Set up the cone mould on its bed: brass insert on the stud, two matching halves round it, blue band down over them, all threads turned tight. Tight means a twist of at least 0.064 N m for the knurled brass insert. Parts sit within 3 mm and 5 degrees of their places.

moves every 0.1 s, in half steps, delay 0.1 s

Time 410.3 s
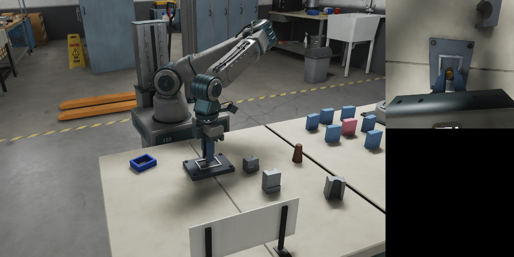C525 R507624462500600500549501413016e557543531

R502490501
R500490500
hold
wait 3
R500502500
R500504500
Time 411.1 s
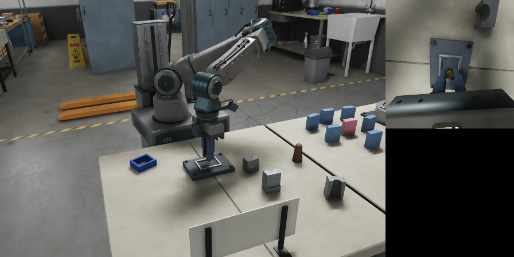C525 R507622462500600500549501413016e557542531

R500508500
R500508500
R500508500
R500508500
R500500500
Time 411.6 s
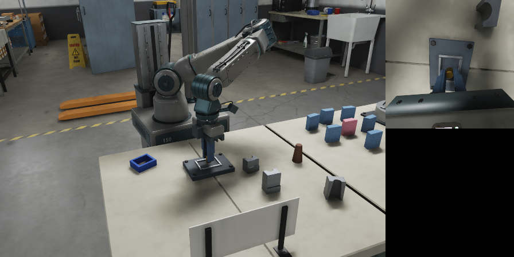C525 R507624462499600500549501413016e557542531

hold
hold
hold
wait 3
R500502500
R500504500
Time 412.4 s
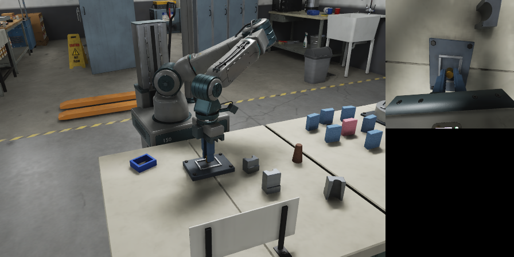C525 R507624462500600500549501413016e557542531

R500508500
R501508498
R501508498
R500500500
hold
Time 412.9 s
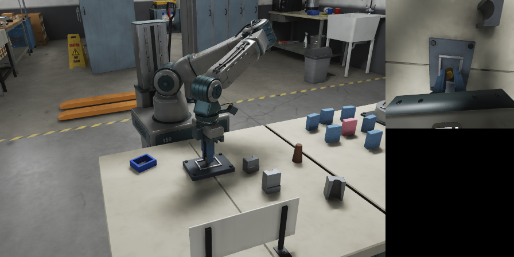C525 R507625462500600501548501413016e557542530

hold
hold
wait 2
R503500499500550500500e507518498
R503500497501600498500e516534497
R501500496500624500500e517544494
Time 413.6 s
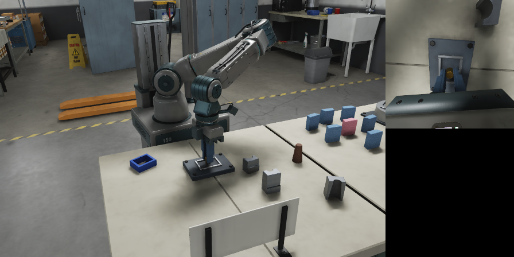C525 R507625462500600501538501408016e557543530

R501500496500624500500e515544493
R501500496500626500500e515544495
R500500494501626498500e512540491
R500500494501626498500e510538491
R500500494500626500500
